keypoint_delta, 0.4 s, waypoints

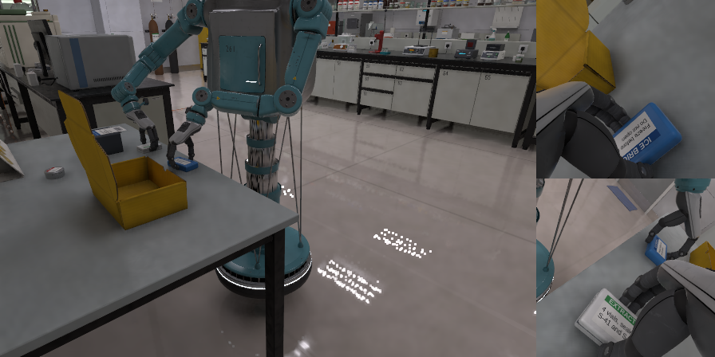R -458 428 1282, 0 100 0, 74 0 -68, 47, tips 15 12 124, 21 74 126, 4 74 125. L -291 428 1105, 0 100 0, 61 0 79, 51, tips 15 -14 124, 21 -79 125, 4 -80 125. Base. Camera 1247, 0 41 91, 100 1 0

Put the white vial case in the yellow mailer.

R501489500510499489488499510t501522497i499486497m500491498 L500489500492500487510500512t501480497i499514498m500507499 B500500500
